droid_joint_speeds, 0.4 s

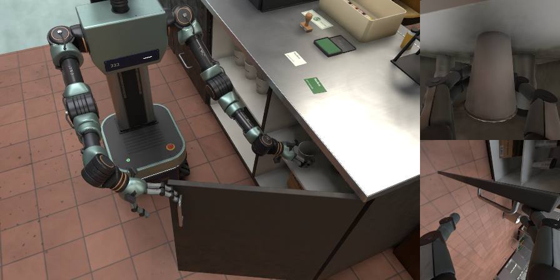R joints 74 0 31 37 -85 -73, 770 -101 771, 29 59 -75, 14 75 65, 110, tips 0 -64 145, 12 63 147, -12 63 147. L joints 41 14 34 -59 -59 2, 651 591 549, 25 88 -41, -96 27 0, 64, tips 0 44 146, 12 -37 147, -12 -38 147. Torso joints 411. Camera 1344 -198 1758, -59 27 -76, 40 92 2

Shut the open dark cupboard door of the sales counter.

[0.00, 0.00, 0.00, 0.00, 0.00, 0.00, 0.13, 0.000, 0.000, 0.000, 0.000, 0.000, 0.000, 0.000, 0.000, 0.000, 0.00, 0.00, 0.00, 0.00, 0.00, 0.00, 0.52, 0.000, 0.000, 0.000, 0.000, 0.000, 0.000, 0.000, 0.000, 0.000, 0.000]
